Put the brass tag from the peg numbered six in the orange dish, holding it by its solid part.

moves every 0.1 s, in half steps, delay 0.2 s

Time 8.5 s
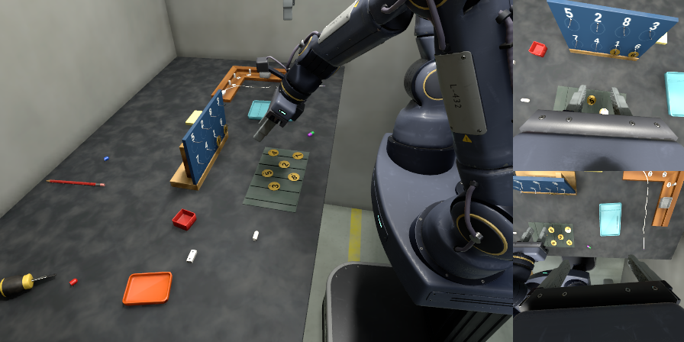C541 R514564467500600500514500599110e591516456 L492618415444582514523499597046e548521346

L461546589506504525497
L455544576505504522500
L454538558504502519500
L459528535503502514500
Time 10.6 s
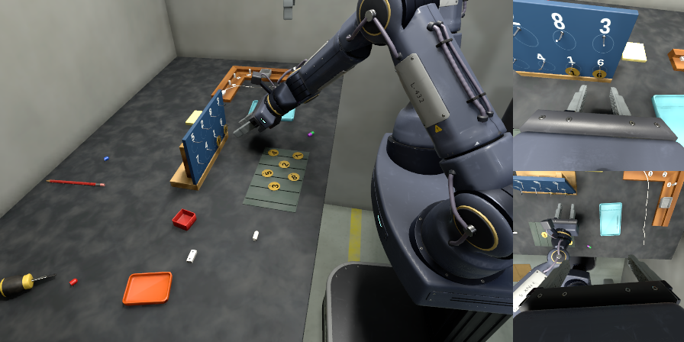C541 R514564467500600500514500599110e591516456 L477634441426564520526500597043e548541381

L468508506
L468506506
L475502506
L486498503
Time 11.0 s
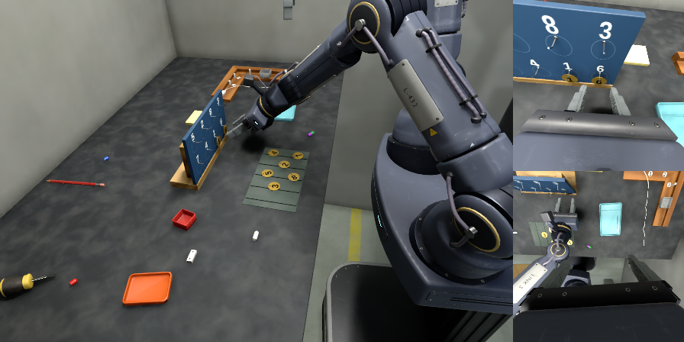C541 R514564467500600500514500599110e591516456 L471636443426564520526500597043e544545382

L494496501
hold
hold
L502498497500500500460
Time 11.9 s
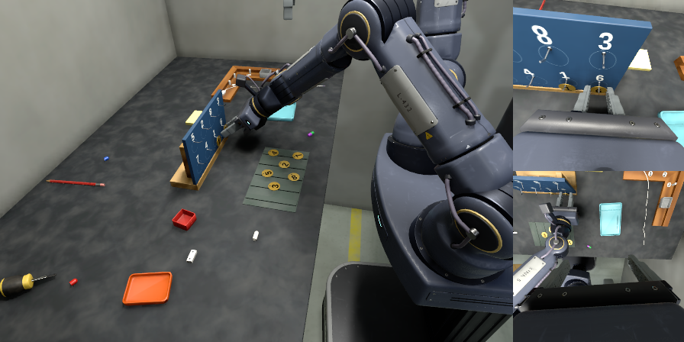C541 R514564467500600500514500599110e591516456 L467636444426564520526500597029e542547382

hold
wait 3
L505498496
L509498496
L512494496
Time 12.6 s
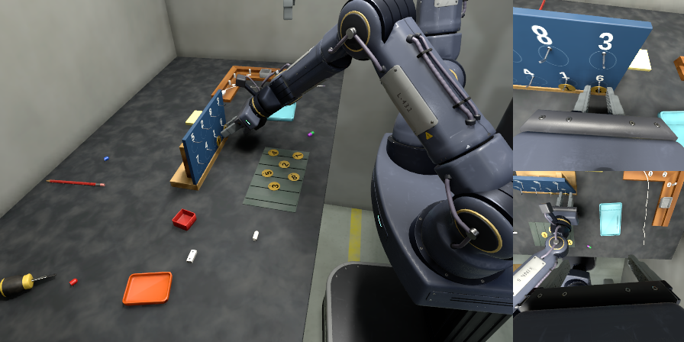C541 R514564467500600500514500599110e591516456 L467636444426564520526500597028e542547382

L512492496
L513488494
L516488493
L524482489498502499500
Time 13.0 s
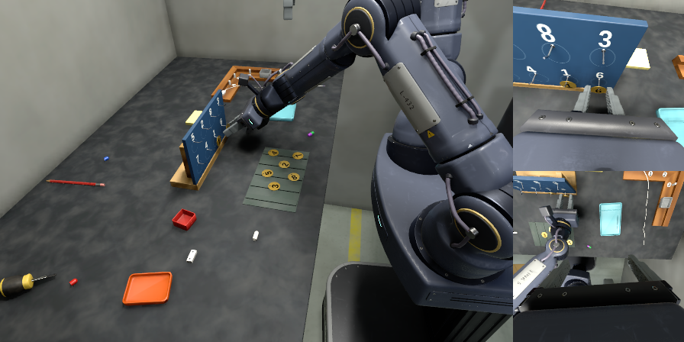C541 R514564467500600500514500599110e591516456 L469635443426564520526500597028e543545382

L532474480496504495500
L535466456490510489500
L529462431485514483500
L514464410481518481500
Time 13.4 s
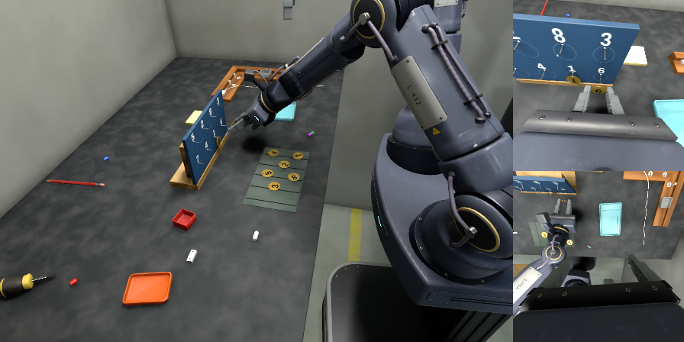C541 R514564467500600500514500599110e591516456 L474631440428566520528501596028e545541379

L499472396479520477500e454458381
L486478387477522476500e445472373
L477484386479522477500
L472488388479522477500
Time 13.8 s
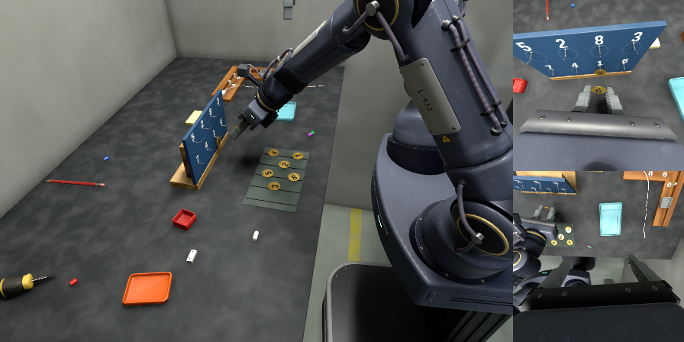C541 R514564467500600500514500599110e591516456 L476625422441578519542509590028e540530359

L468492390478522474500
L465494391477522476500
L462498391479522477500
L459498389479522477500
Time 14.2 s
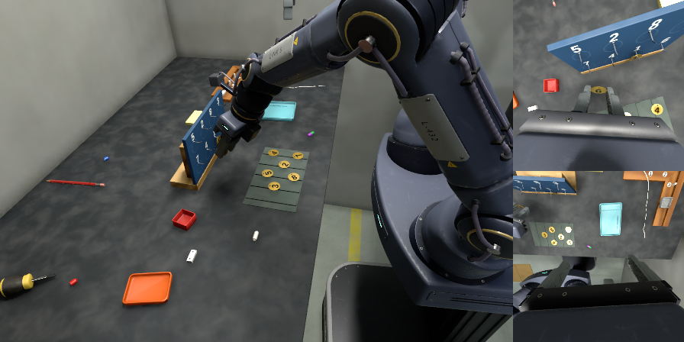C541 R514564467500600500514500599110e591516456 L470622399458589514557514581028e531528336

L459500392479522477500
L458504391479522477500
L457506392477522476500
L455508396479522477500
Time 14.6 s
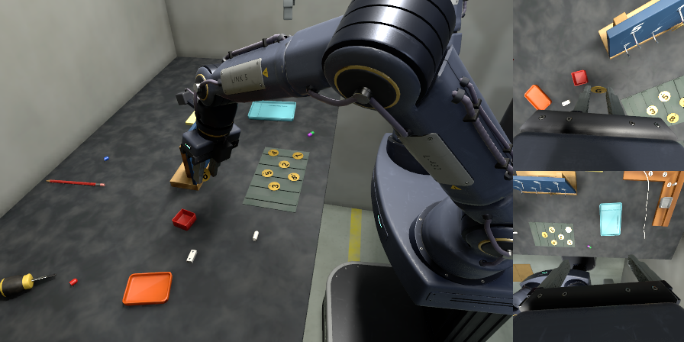C541 R514564467500600500514500599110e591516456 L461622377474596506572515568028e525532322

L455510396478524479500e463546479
L455514396478522479500
L455516396478522479500
L452520399478522479500
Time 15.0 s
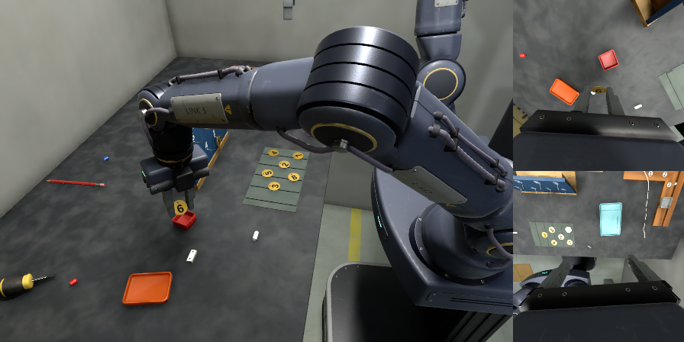C541 R514564467500600500514500599110e591516456 L451625355491599493584512553028e518540316

L455528403478522479500
L461538416479520480500
L471540434484516485500
L482534461488512490500
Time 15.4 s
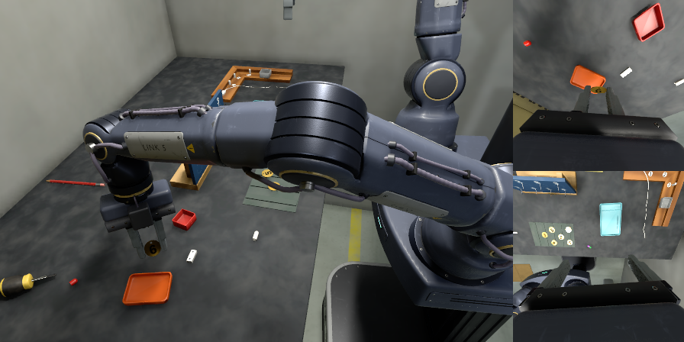C541 R514564467500600500514500599110e591516456 L441630334504598479592504538028e510552316

L493526481493508493500
L500514496
hold
hold
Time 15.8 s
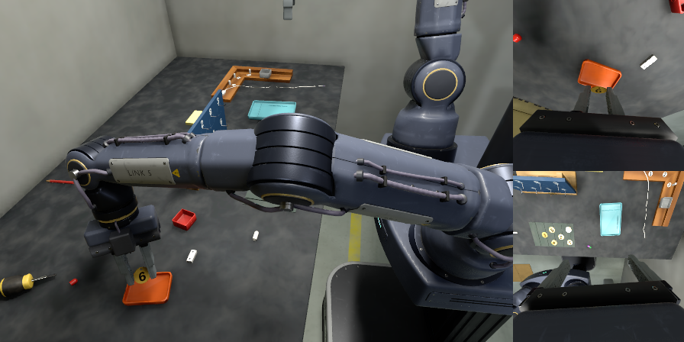C541 R514564467500600500514500599110e591516456 L437637327510595471595500530028e504563319

hold
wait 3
L502500501
hold
hold
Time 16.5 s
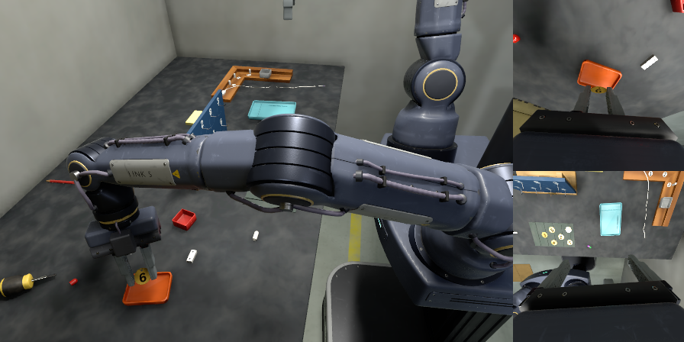C541 R514564467500600500514500599110e591516456 L437637327510595471595500530028e504563320

L503498499
hold
L503500499
L503504499
L503512499
L502522497499500502500
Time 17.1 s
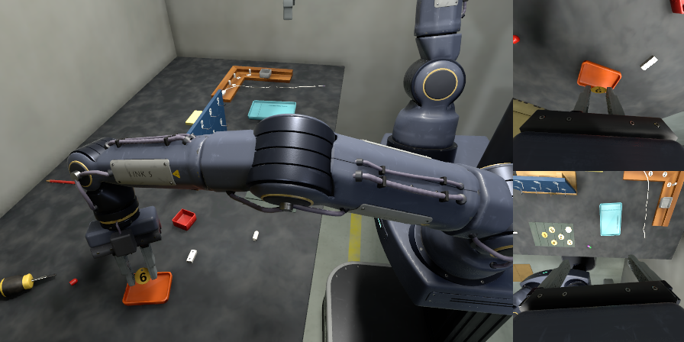C541 R514564467500600500514500599110e591516456 L437637328510595471595500530028e504563320

L502528497
L501528498
L501524498
L501516498
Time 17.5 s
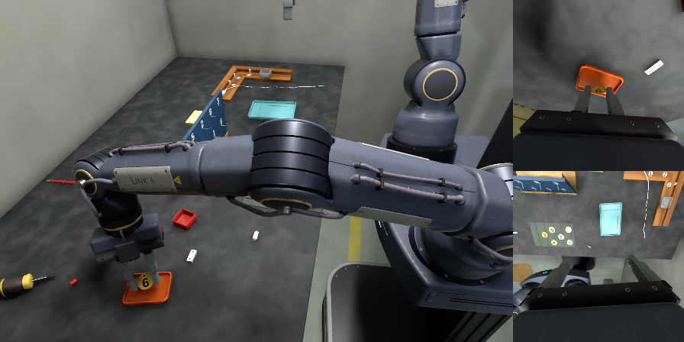C541 R514564467500600500514500599110e591516456 L437642327509595470595500531028e504564319

L503508499
hold
hold
hold
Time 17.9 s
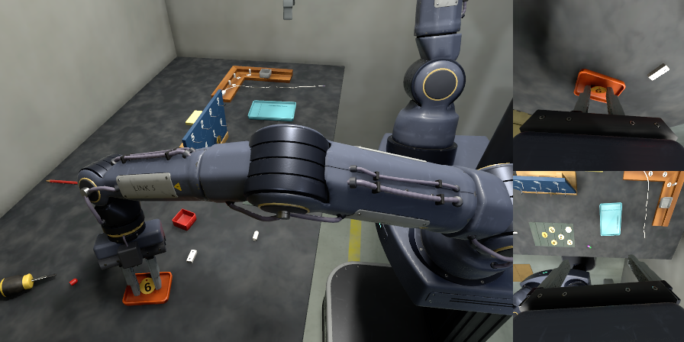C541 R514564467500600500514500599110e591516456 L437645327509595470595500530028e503566319

L503498499500500500510
L503498499500500500507
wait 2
L501494498
L501486498
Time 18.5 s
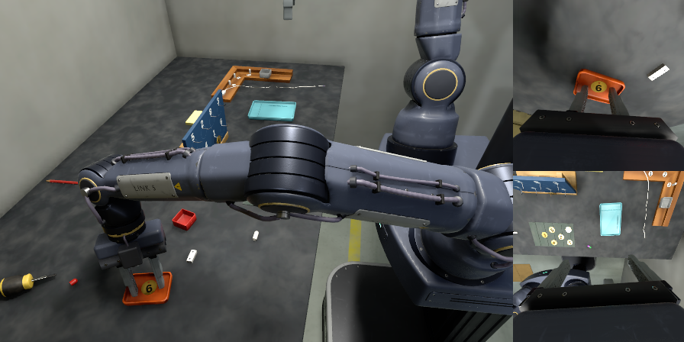C541 R514564467500600500514500599110e591516456 L437645327509595470595500530038e503566319

L504470500
L507450500
L514432500500500500540
L524418499500500500540
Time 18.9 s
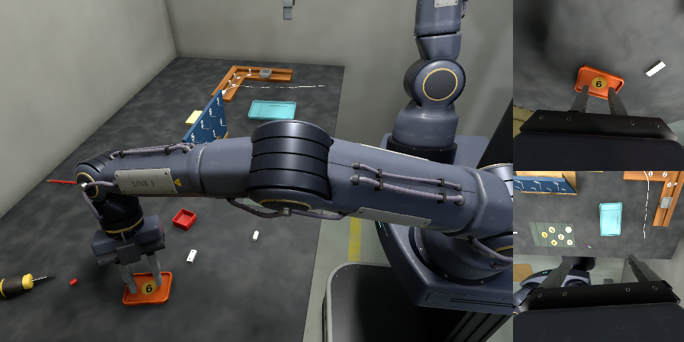C541 R514564467500600500514500599110e591516456 L438641327509595470595500530035e503565319

L533422500500500500540e527450484
L539434498500500500540e527452479
L536452499500500500540
L529472499500500500540
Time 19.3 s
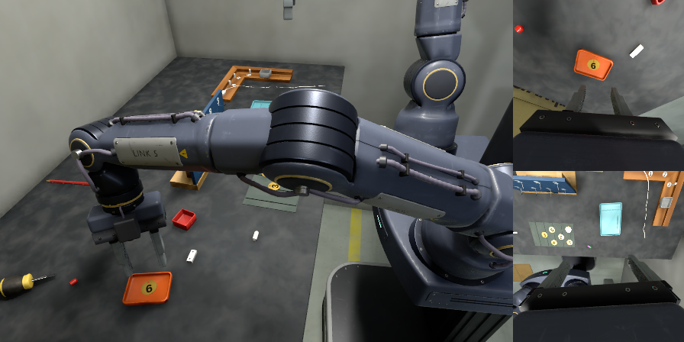C541 R514564467500600500514500599110e591516456 L443626327509595470595501530054e508555317

L519486500501500498535
hold
hold
hold
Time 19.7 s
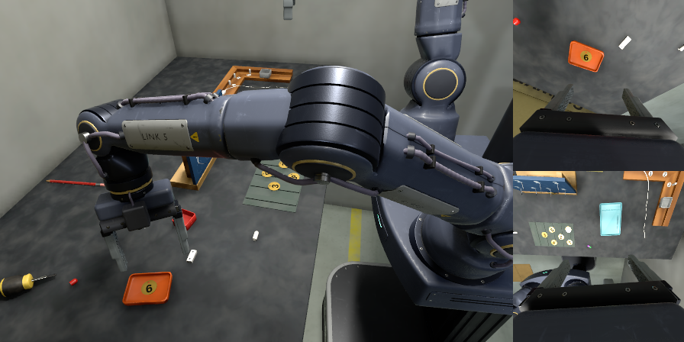C541 R514564467500600500514500599110e591516456 L447620327509595470595500530100e513548314

hold
hold
hold
hold
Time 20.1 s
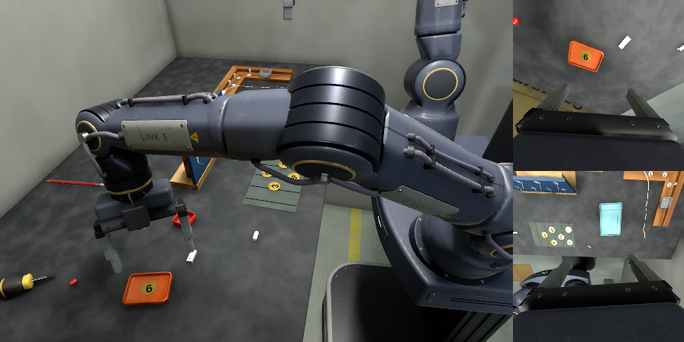C541 R514564467500600500514500599110e591516456 L447620327509595471595500530110e513548314

hold
hold
hold
hold
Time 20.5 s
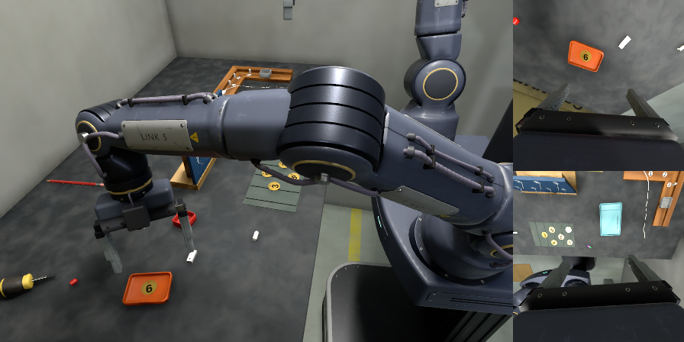C541 R514564467500600500514500599110e591516456 L447620327509595471595500530110e513548314

done
